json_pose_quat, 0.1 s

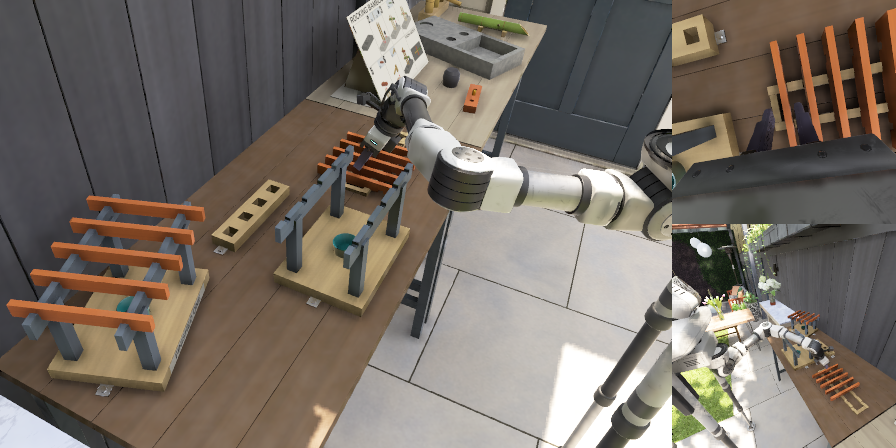R 860 -39 82, 42 7 -91, 16 -99 0, 29. Camera 304 932 828, 41 -64 -65, -82 -57 4
{"arm": {"position": [0.860, -0.039, 0.082], "rotation": [0.020, -0.973, -0.077, -0.216], "gripper": 0.029}}

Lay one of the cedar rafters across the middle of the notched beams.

{"arm": {"position": [0.862, -0.039, 0.073], "rotation": [0.017, -0.973, -0.073, -0.217]}}
